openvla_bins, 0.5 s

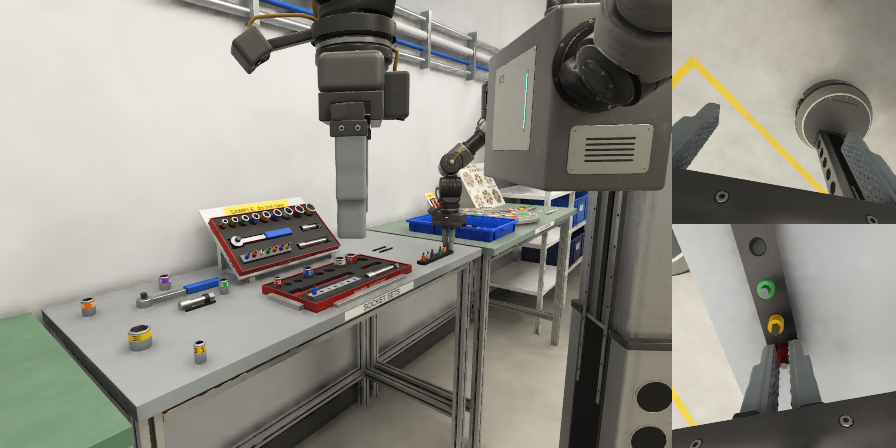R 399 78 1433, 2 98 18, -74 -11 67, 11. L 17 -12 356, 2 98 18, 9 -18 98, 110. Base. Camera 1255, -2 -98 -18

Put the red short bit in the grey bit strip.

109 82 100 128 128 128 0 128 128 128 128 128 128 255 128 128 128
